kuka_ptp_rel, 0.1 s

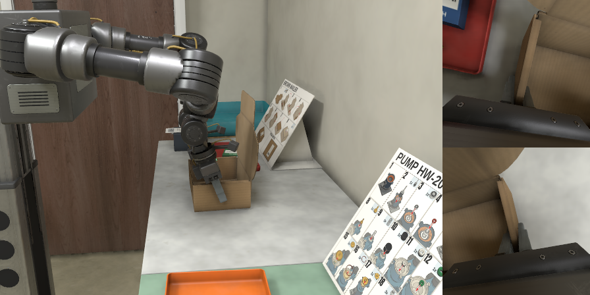R joints 83 17 -113 107 -66 -34 -3, 503 -123 45, 34 2 -94, 2 -100 -1, 10. L joints 84 12 -121 105 -60 -32 2, 491 116 21, 32 0 -95, 3 -100 1, 9. Torso joints 781. Base. Camera 402 -1291 536, 8 96 -28, 100 -9 -2

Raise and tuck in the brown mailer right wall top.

R: PTP_REL {A1 0.01, A2 0.17, A3 0.08, A4 0.01, A5 0.16, A6 0.13, A7 -0.22}
R: GRIP(4.8)
L: GRIP(0.2)
